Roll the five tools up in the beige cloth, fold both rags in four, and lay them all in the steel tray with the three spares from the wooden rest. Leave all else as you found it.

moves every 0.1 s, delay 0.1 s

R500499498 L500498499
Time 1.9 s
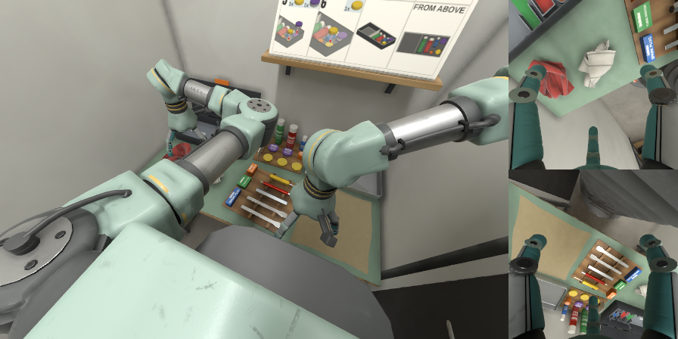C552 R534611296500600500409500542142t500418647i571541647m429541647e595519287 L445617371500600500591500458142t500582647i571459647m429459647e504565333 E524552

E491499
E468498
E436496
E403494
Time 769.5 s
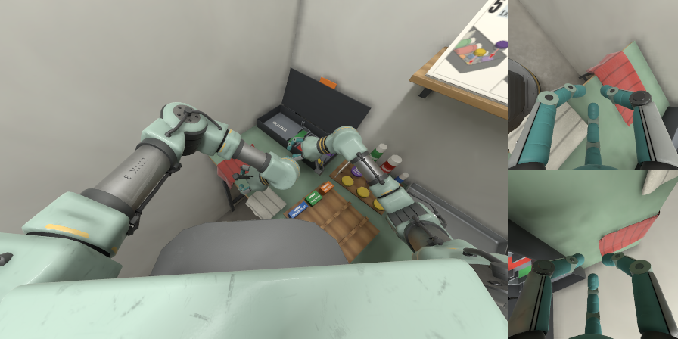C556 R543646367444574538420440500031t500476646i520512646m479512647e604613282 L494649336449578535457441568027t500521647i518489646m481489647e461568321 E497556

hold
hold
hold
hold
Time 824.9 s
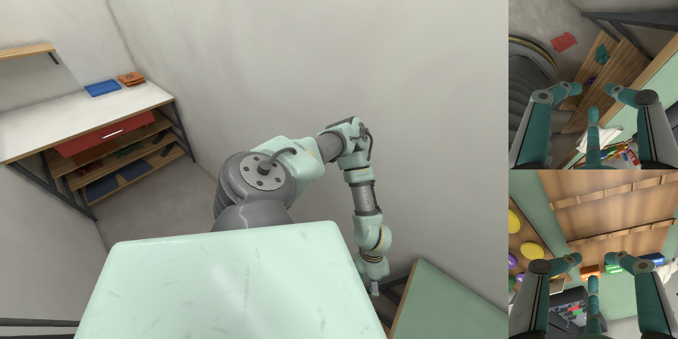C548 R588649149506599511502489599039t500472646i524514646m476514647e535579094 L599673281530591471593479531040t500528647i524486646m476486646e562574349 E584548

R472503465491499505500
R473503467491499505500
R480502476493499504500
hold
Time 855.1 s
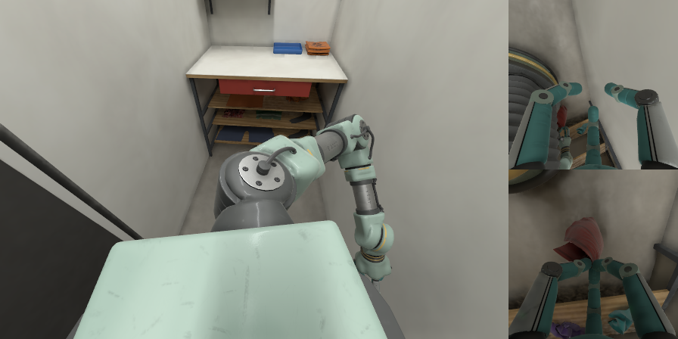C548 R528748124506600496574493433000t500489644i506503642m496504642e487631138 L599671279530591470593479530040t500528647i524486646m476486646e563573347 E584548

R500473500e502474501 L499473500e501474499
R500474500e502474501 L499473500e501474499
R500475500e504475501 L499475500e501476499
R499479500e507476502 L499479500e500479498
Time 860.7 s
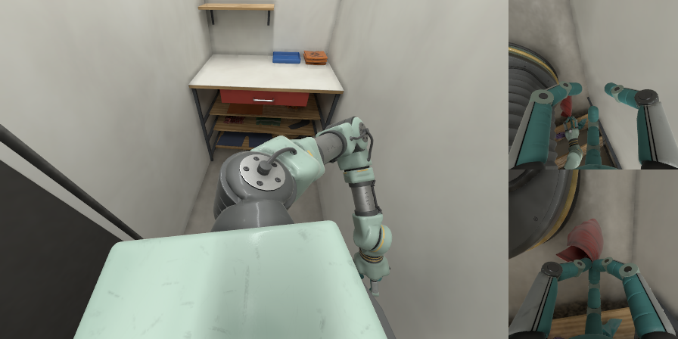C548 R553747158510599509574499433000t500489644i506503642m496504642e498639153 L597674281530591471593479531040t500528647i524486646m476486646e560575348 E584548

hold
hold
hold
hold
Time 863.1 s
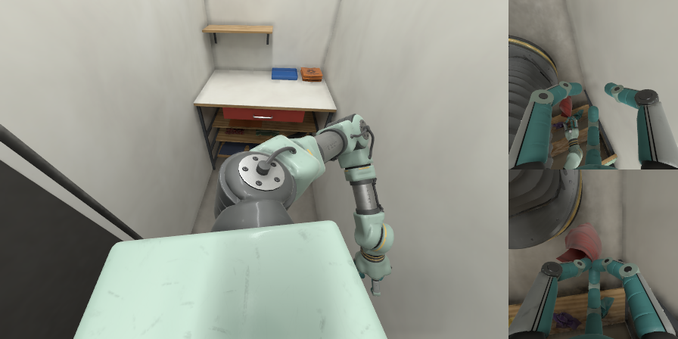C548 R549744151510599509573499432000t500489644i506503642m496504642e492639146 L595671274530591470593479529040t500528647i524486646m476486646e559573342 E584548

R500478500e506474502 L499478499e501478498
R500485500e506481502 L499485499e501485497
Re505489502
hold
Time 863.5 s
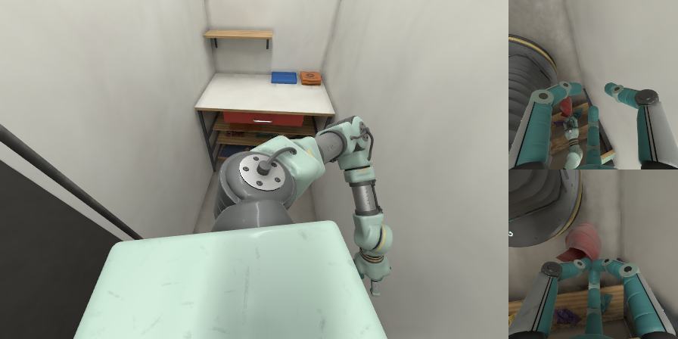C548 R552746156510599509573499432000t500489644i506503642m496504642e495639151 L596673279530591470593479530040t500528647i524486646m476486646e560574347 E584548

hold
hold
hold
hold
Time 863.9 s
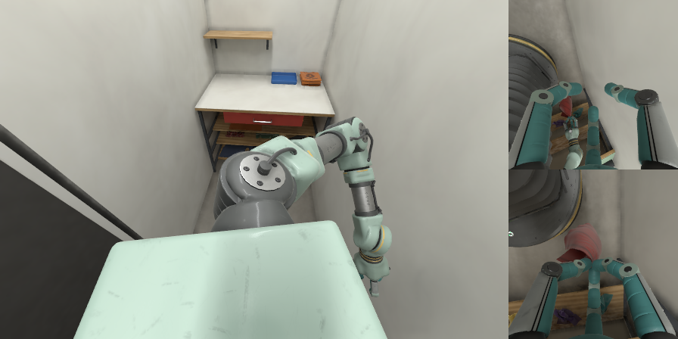C548 R552747157510599509574499432000t500489644i506503642m496504642e496639152 L596674279530591470593479530040t500528647i524486646m476486646e560575347 E584548

hold
hold
hold
hold
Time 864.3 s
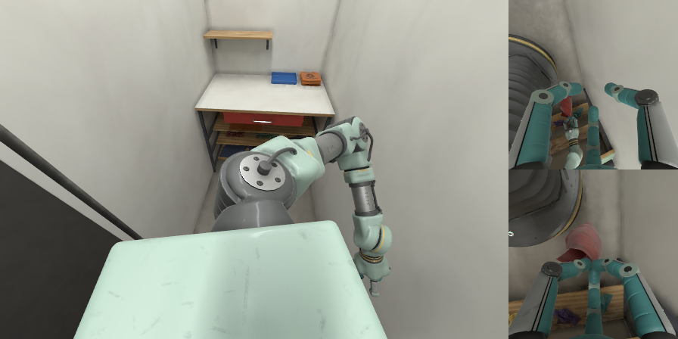C548 R552747156510599509574499432000t500489644i506503642m496504642e496639152 L596674279530591470593479530040t500528647i524486646m476486646e560575347 E584548

hold
hold
hold
hold
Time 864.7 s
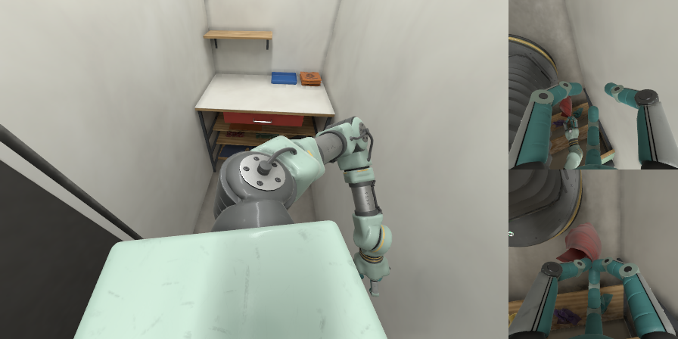C548 R552747156510599509574499432000t500489644i506503642m496504642e496639152 L596674279530591470593479530040t500528647i524486646m476486646e560575347 E584548

hold
hold
hold
hold
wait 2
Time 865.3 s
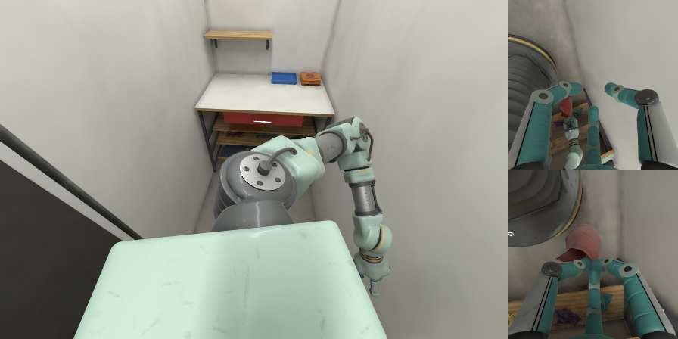C548 R552747156510599509574499432000t500489644i506503642m496504642e496639152 L596674279530591470593479530040t500528647i524486646m476486646e560575347 E584548

hold
hold
hold
R503480502503500500500
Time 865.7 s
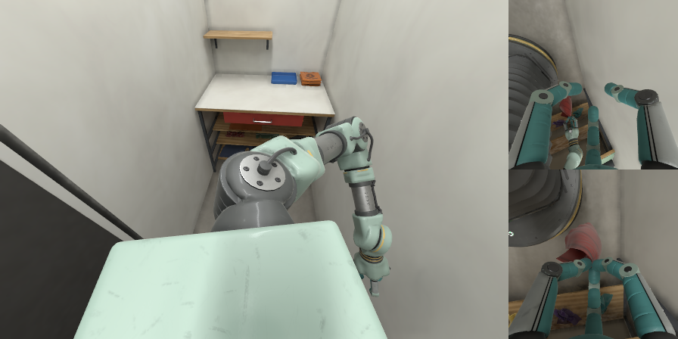C548 R552747156510599509574499432000t500489644i506503642m496504642e496639152 L596674279530591470593479530040t500528647i524486646m476486646e560575347 E584548

R508461504506500500500
R511447505508500500500
R512442506508500500500
R512441505508500501500
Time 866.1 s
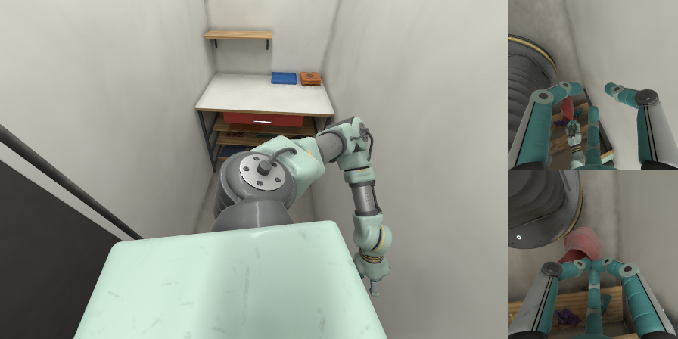C548 R554735158510598515573503432000t500489644i506503642m496504642e491637148 L596674279530591470593479530040t500528647i524486646m476486646e560574347 E584548

R512440506509500501500
R513440506509500501500
R512441506509500501500
R513441507509500501500
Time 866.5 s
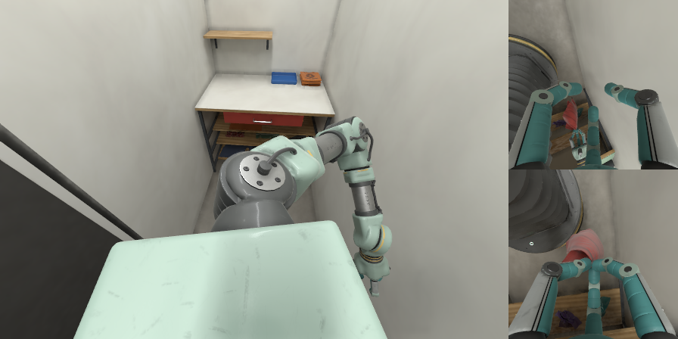C548 R559716160509597524573509432000t500489644i506503642m496504642e488633141 L596674279530591470593479530040t500528647i524486646m476486646e560574347 E584548

R512441506509500501500
R512441506509499500500
R512441506509499500500
R511441507509500501500e514484471
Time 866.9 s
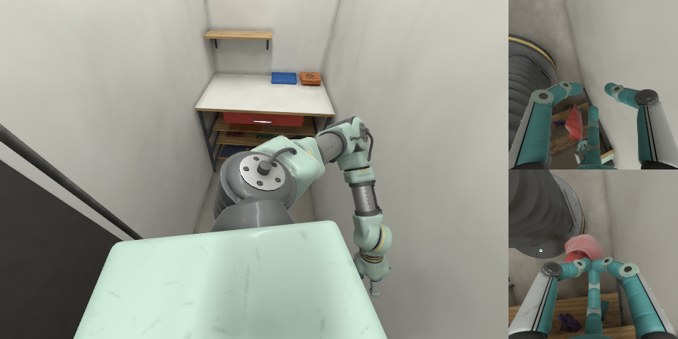C548 R563697162509594533573516434000t500489644i506503642m496504642e489629132 L596674279530591470593479530040t500528647i524486646m476486646e560574347 E584548

R511441507509500501500e517483471
R511441507509500501500e518482471
R510441507509500501500
R510442507509500501500
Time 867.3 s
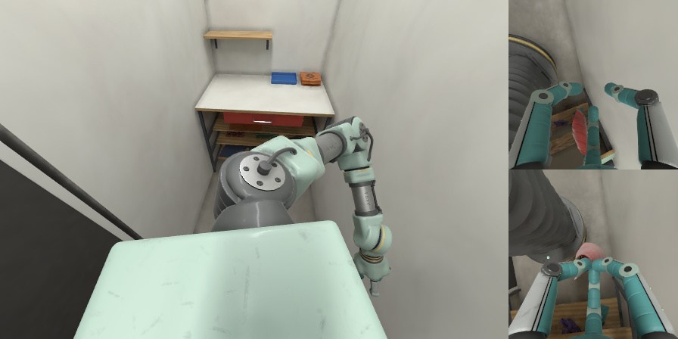C548 R567678165508590542573523436000t500489644i506503642m496504642e493623122 L596674279530591470593479530040t500528647i524486646m476486646e560575347 E584548

R509442508509500501500e523476470
R509442508508500500500e523476473
R508442508508500500500e523475474
R508441508508500500500e524474476
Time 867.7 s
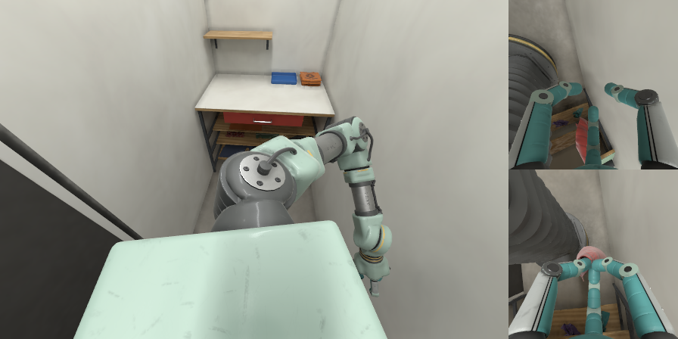C548 R570659168508586550573529438000t500489644i506503642m496504642e500616112 L596674279530591470593479530040t500528647i524486646m476486646e560575347 E584548

R507442508508499501500e525473477
R507442509508500501500t500522486e525472478
R507442509508500501500e525471480
R507442509508500501500e525471481
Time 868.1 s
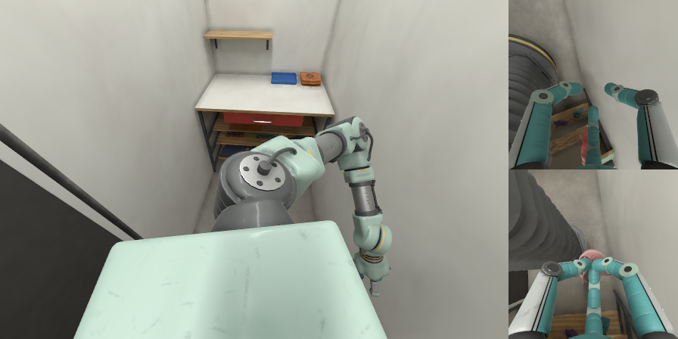C548 R573640170507582557573535441000t500489644i506503642m496504642e507607104 L596674279530591470593479530040t500528647i524486646m476486646e560574347 E584548

R507442509508500500500e525471483
R506442509508500500500e524471485
R506442509508500500500e524471487
R506441509508500501500e524470488
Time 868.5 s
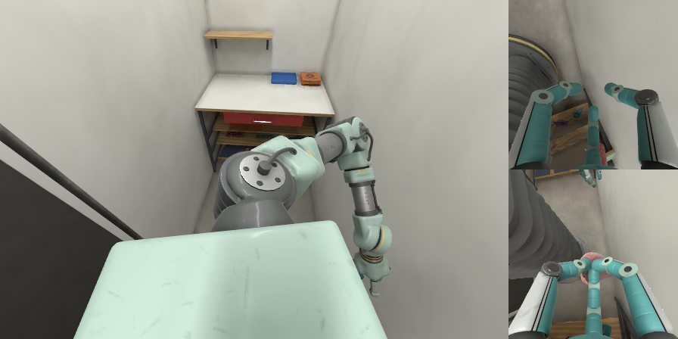C548 R576618174507576565572541444000t500489644i506503642m496504642e517594097 L596674279530591470593479530040t500528647i524486646m476486646e560574347 E584548

R507441509508500501500e524470489
R507442509508500501500e524470491
R507442509508500500500e523470492
R506442509508500500500e522471494
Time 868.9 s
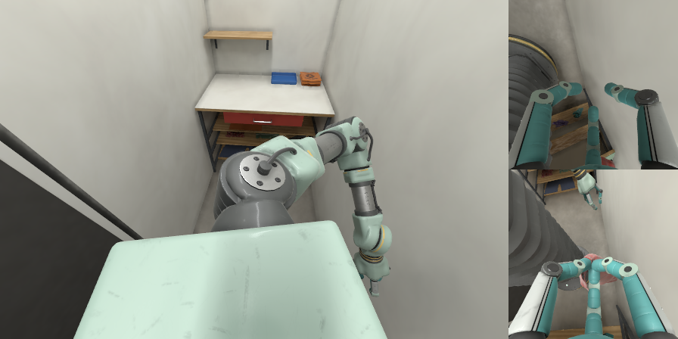C548 R579600177507570571572546448000t500489644i506503642m496504642e524584093 L596674279530591470593479530040t500528647i524486646m476486646e560575347 E584548

R505445509508500500500e521473496
R503460506
R501478504504500500500
hold
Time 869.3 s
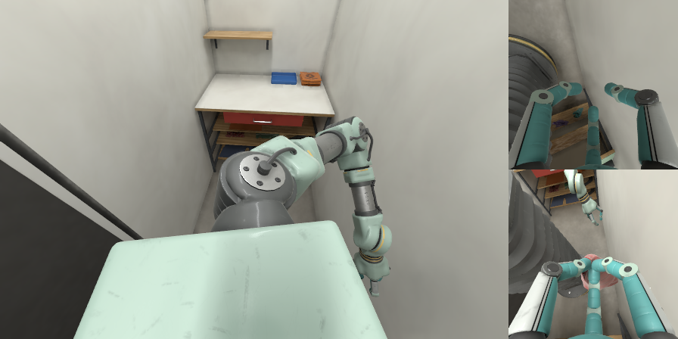C548 R581585179507565576572550451000t500489644i506503642m496504642e529577092 L596674279530591470593479530040t500528647i524486646m476486646e560575347 E584548

R499497501
hold
hold
hold
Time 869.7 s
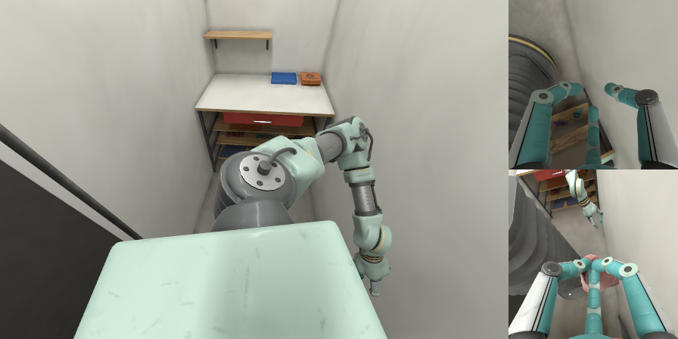C548 R581585179506564577572550452000t500489644i506503642m496504642e529577092 L596674279530591470593479530040t500528647i524486646m476486646e560574347 E584548

hold
hold
hold
hold
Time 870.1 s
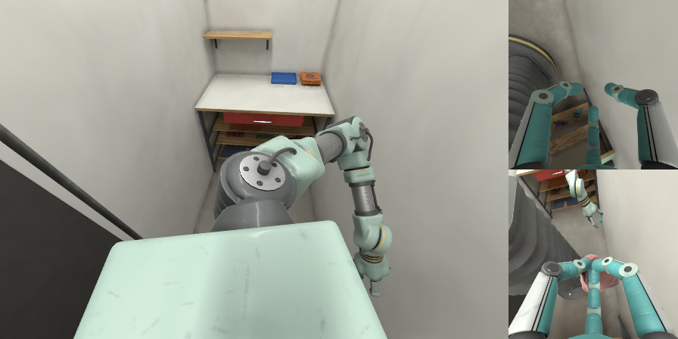C548 R581585179506564577572550452000t500489644i506503642m496504642e529577092 L596674279530591470593479530040t500528647i524486646m476486646e560574347 E584548

hold
hold
hold
hold
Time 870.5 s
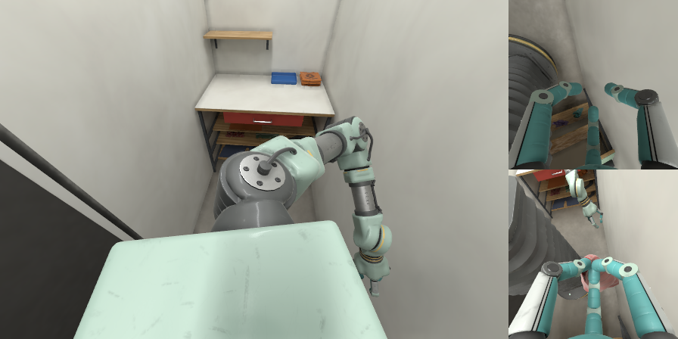C548 R581585179506564577572550452000t500489644i506503642m496504642e529577092 L596674279530591470593479530040t500528647i524486646m476486646e560574347 E584548

hold
hold
hold
hold
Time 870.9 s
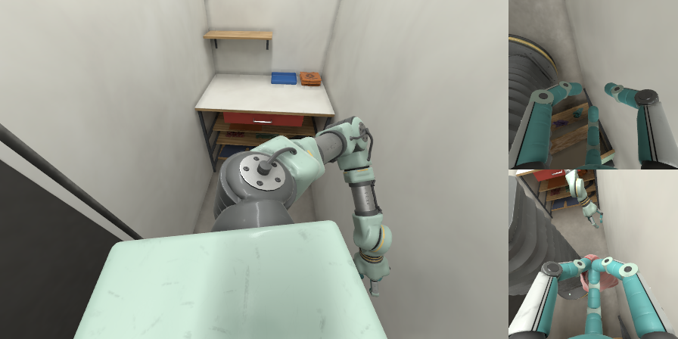C548 R581585179506564577572550452000t500489644i506503642m496504642e529577092 L596674279530591470593479530040t500528647i524486646m476486646e560574347 E584548

hold
hold
hold
hold
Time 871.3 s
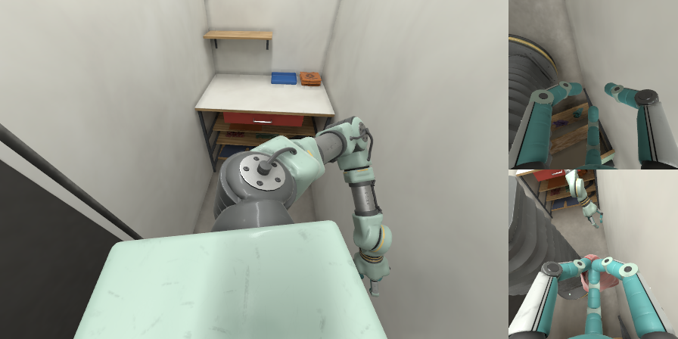C548 R581585179506564577572550452000t500489644i506503642m496504642e529577092 L596674279530591470593479530040t500528647i524486646m476486646e560574347 E584548

hold
hold
E490501
E468503
E438505
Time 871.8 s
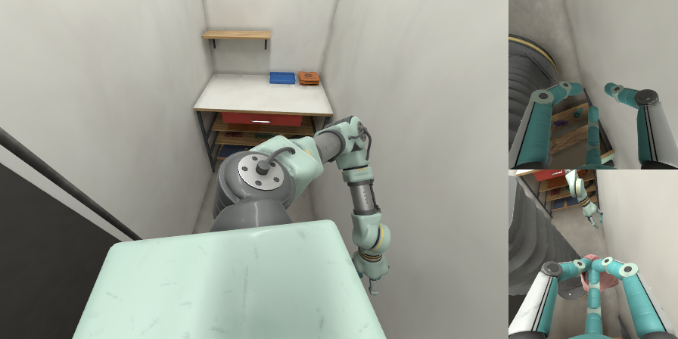C548 R581585180506564577572550453000t500489644i506503642m496504642e530577092 L596674280530591471593479531040t500528647i524486646m476486646e559574348 E582548

E406508
E379511
E357513
E344514
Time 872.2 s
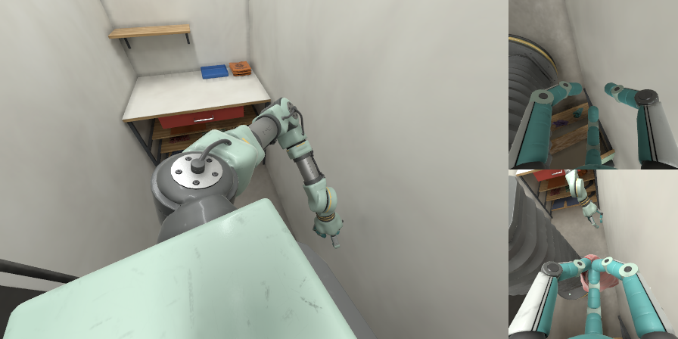C550 R594586212480564574584550480000t500489644i506503642m496504642e576578112 L574675311538591483577479560040t500528647i524486646m476486646e517576362 E559550

E340515
E345514
E358513
E380511
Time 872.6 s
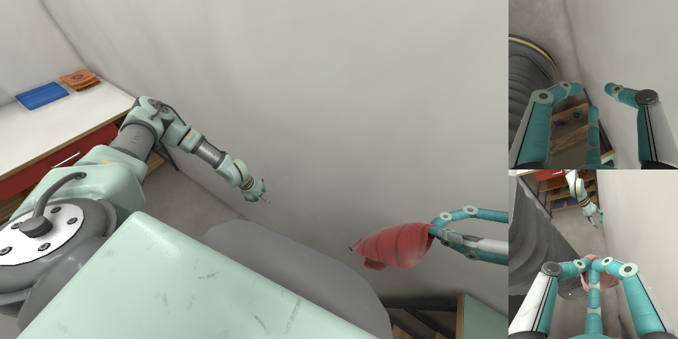C553 R583584276438564545578550536000t500489644i506503642m496504642e631576187 L506672341541591510523479595040t500528647i524486646m476486646e429573346 E520554

E408509
E442506
hold
hold
